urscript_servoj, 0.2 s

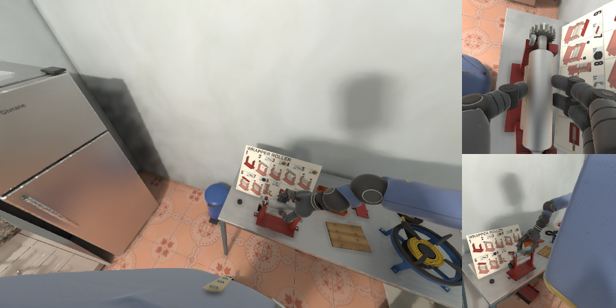R joints 82 52 -108 133 -41 -20 152, 547 -60 183, 16 51 -84, 98 4 21, 31, tips 0 -27 175, 15 26 177, -15 28 177. Torso joints 872. Camera 133 24 871, 66 28 -70, 38 -92 -1
servoj([1.4341, 0.8990, -1.8774, 2.3194, -0.7183, -0.3555, 2.6554])
rq_move(203)
set_thumb([0.000, -0.027, 0.175])
set_index([0.015, 0.026, 0.177])
set_middle([-0.015, 0.028, 0.177])
set_torso([0.872])

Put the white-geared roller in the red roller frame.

servoj([1.4298, 0.9018, -1.8776, 2.3181, -0.7147, -0.3578, 2.6488])
rq_move(228)
set_thumb([0.000, 0.002, 0.162])
set_index([0.015, 0.003, 0.169])
set_middle([-0.015, 0.003, 0.167])
